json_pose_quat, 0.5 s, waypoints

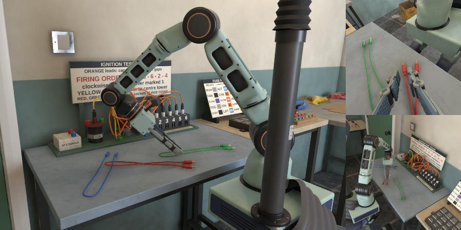R 306 130 57, -38 -63 -68, -86 51 1, 21. Base. Camera -398 655 387, 79 -57 -23, -58 -81 2
{"arm": {"position": [0.306, 0.130, 0.057], "rotation": [0.347, 0.457, -0.796, 0.194], "gripper": 0.021}, "base": [0.000, 0.000, 0.000]}

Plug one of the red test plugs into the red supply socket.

{"arm": {"position": [0.289, 0.103, 0.023], "rotation": [0.338, 0.453, -0.804, 0.185]}}
